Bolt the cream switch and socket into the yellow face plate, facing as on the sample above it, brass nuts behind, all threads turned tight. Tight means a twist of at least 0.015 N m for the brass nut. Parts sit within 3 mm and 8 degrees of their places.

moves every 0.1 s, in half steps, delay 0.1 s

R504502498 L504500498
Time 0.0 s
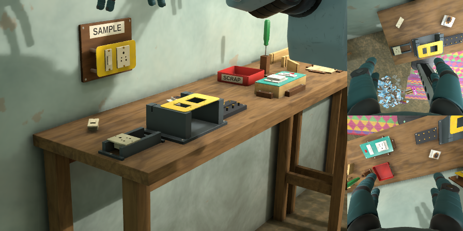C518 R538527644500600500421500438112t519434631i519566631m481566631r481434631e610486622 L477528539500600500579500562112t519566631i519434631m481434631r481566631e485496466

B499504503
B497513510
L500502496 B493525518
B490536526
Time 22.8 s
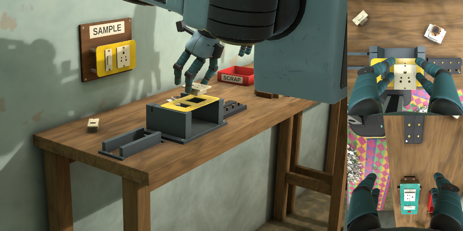C518 R564572622500600500421500561112t519434631i519566631m481566631r481434631e636519591 L510579566471593523562500578039t519527631i519473631m481470631r481530631e487512495

Lm500518496r500482496
hold
Lm500519495r500481495
hold
Lm500520495r500480495
hold
Lm500521495r500479495
Lm500522494
L500506504501498502500r500478494
L500510504
L500514504m500523494r500477494
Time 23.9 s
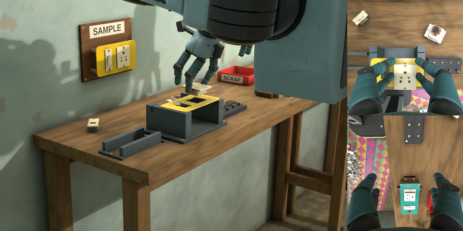C518 R564572621500600500421500561112t519434631i519566631m481566631r481434631e636519591 L510579566470593523561500579039t519527631i519473631m481470631r481530631e487512495

L502516504
L502518504m500524494r500476494
L502518504m500524493r500476493
L502518504m500525493r500475493
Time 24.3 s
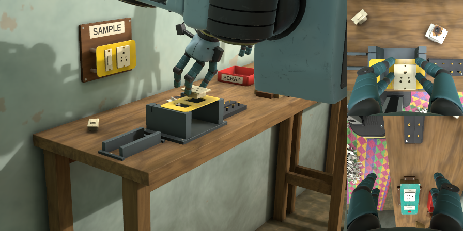C518 R564572621500600500421500561112t519434631i519566631m481566631r481434631e636519591 L510582566470593523561500579039t519527631i519473631m481470631r481530631e487514496

L503518503
L503518503m500526493r500474493
L503516501m500526492
Lr500474492
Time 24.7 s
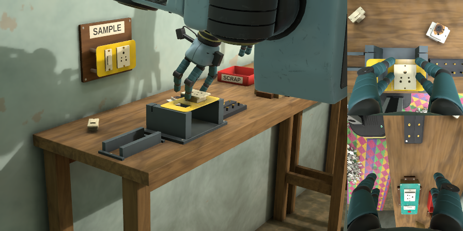C518 R565572621500600500421500561112t519434631i519566631m481566631r481434631e636519591 L510584566470593523561500579039t519527631i519473631m481470631r481530631e487515496

Lm500527492r500473492
L502504504
Lm500528492r500472492
Lm500528491r500472491
Lm500529491r500471491
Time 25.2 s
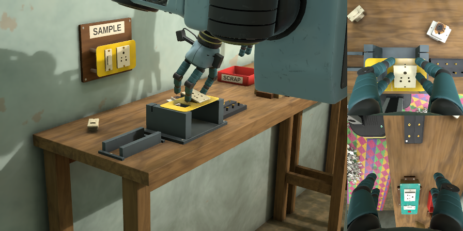C518 R565572621500600500421500561112t519434631i519566631m481566631r481434631e636519591 L510585566470593523561500579039t519527631i519473631m481470631r481530631e487515496

Lt500509500i500491500m500521494r500480494
Lt500518500i500482500m500510498r500490498
Lm500507498r500493498
Lm500504499r500496499
Lm500502499r500498499
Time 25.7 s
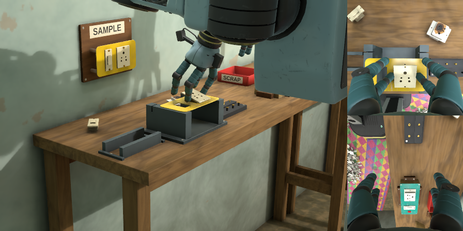C518 R565572621500600500421500561112t519434631i519566631m481566631r481434631e636519591 L510585566470593523561500579072t519545631i519456631m481469631r481531631e487515496

Lm500499500r500501500
Lm500496500r500503500
Lm500494500r500506500
Lm500492500r500508500
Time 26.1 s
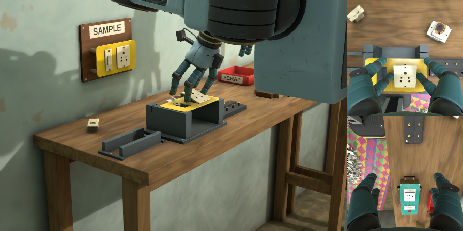C518 R564572621500600500421500561112t519434631i519566631m481566631r481434631e636519591 L510585566470593523561500579074t519545631i519455631m481465631r481535631e487515496

Lm500491500r500509500
Lm500491500r500509500
Lm500491500r500507500
Lm500494500r500505500
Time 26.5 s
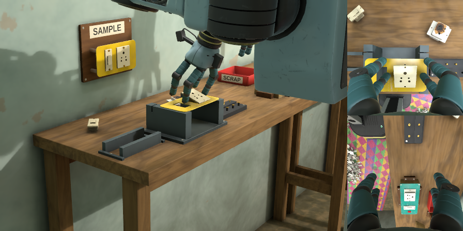C518 R564572621500600500421500561112t519434631i519566631m481566631r481434631e636519591 L510585566470593523561500579074t519545631i519455631m481456631r481544631e487515496

Lm500497500
L501498502
L501488502
L495474502500496500500
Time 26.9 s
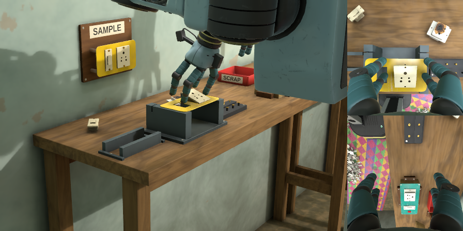C518 R564572622500600500421500561112t519434631i519566631m481566631r481434631e636519591 L510584566470593523561500579074t519545631i519455631m481454631r481545631e487515496

L477464501500492500500
L446462497501484502500
L403472492501470502500
L366484489502456504500
